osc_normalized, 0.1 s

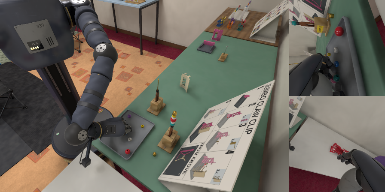R 477 -294 384, 0 0 -100, 100 0 0, 96, tips 15 -12 123, 21 106 124, 4 106 125, -13 107 122, -28 104 102. L 533 100 6, -53 43 -73, -63 -78 0, 13, tips 17 -27 106, 17 -67 108, 6 -44 74, -10 -40 66, -21 -39 59. Base. Camera 903 -51 584, -56 44 -70, 63 77 -1

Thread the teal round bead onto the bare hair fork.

[0.000, 0.000, 0.000, 0.000, 0.000, 0.000, -1.00, 0.000, 0.000, 0.000, 0.000, 0.000, 0.000, 0.000, 0.000, 0.000, 0.000, 0.000, 0.000, 0.000, 0.000, 0.000, 0.000, 0.000, 0.000, 0.000, 0.000, 0.000, 0.71, 0.000, 0.000, 0.000, 0.000, 0.000, 0.000, 0.000, 0.000, 0.000, 0.000, 0.000, 0.000, 0.000, 0.000, 0.000, 0.000, 0.000, 0.000]
